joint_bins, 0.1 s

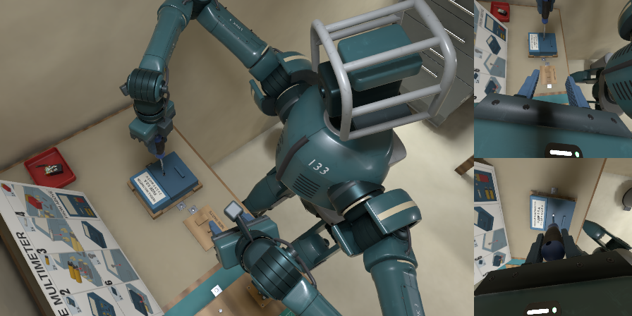R joints 131 44 -115 108 -60 87 110, 411 -191 215, -1 1 -100, -80 -60 0, 33. L joints 117 60 -88 121 -45 64 -28, 346 92 296, 1 -71 -71, -100 -1 0, 52. Torso joints 356. Base. Camera 496 310 970, -29 -44 -85, -91 41 10

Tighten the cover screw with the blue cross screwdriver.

124 129 134 129 124 131 88 0 128 128 128 128 128 128 128 121 128 128 128 128
